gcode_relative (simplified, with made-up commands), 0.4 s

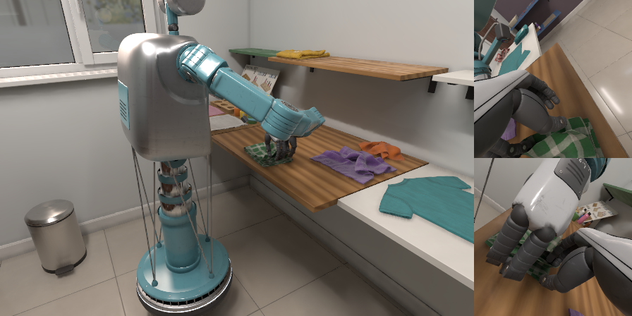R 440 -220 831, 3 16 -99, 17 97 16, 27, tips 15 26 124, 21 68 125, 4 68 126. L 359 -227 833, -1 3 -100, -17 98 3, 26, tips 15 -26 124, 21 -67 125, 5 -68 125. Base. Camera -309 -1121 1328, 44 80 -41, 87 -49 -2

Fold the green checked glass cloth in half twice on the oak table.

T1 G91 G1 X6.0 Y-20.2 Z30.7 A-7.6 B1.3 C-0.1 S26.7
T2 G91 G1 X3.5 Y-5.2 Z30.6 A-7.3 B-1.2 C0.1 S26.4
